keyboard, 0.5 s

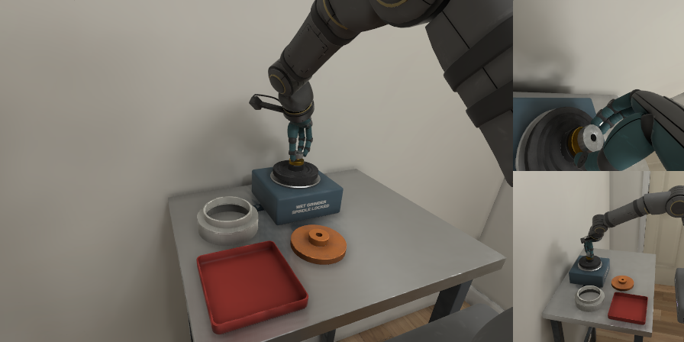R 102 240 643, -2 100 -2, 52 3 85, 35, tips 13 15 105, 18 63 105, 4 63 105. Base. Camera 374, 1 41 91, 100 -2 0

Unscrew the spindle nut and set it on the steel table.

> a1 e36 x1
